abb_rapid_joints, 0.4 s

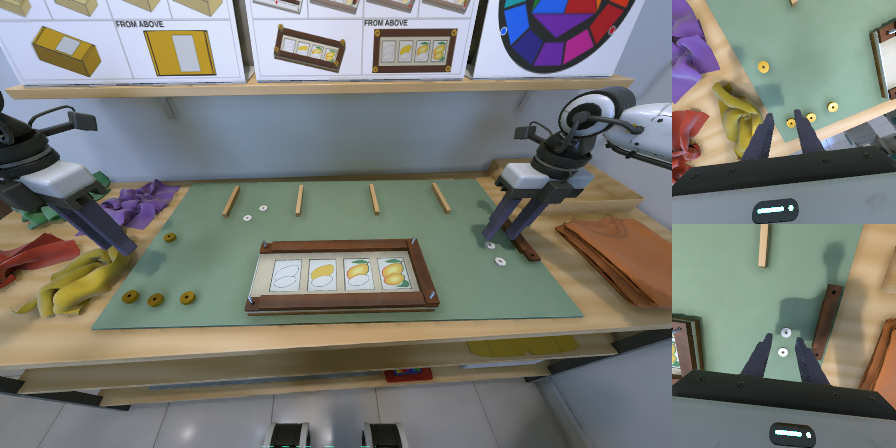R joints 100 60 -100 89 -84 90 27, 492 -374 64, -1 1 -100, 2 -100 -1, 43. L joints 126 73 -119 103 -79 94 12, 416 411 117, 0 0 -100, -27 -96 0, 38. Torso joints 273. Base. Head 0 46. Camera 151 0 443, 70 0 -72, 0 -100 0
T_ROB_R: MoveAbsJ [100.2,60.0,-99.6,88.6,-84.3,89.6,26.9], vmax, fine, tool0;
T_ROB_R: g_MoveTo 43.0;
T_ROB_L: MoveAbsJ [126.0,73.0,-118.5,103.0,-78.9,94.0,11.9], vmax, fine, tool0;
T_ROB_L: g_MoveTo 38.2;
Set_torso [272.6];
Set_base [0.0,0.0,0.0];
Set_head [0.1,45.7];

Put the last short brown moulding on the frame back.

T_ROB_R: MoveAbsJ [99.1,58.7,-100.8,72.8,-84.7,88.5,12.3], vmax, fine, tool0;
T_ROB_L: MoveAbsJ [125.8,73.1,-118.6,103.0,-79.0,93.7,11.8], vmax, fine, tool0;
Set_torso [273.9];
Set_base [-0.2,0.0,0.0];
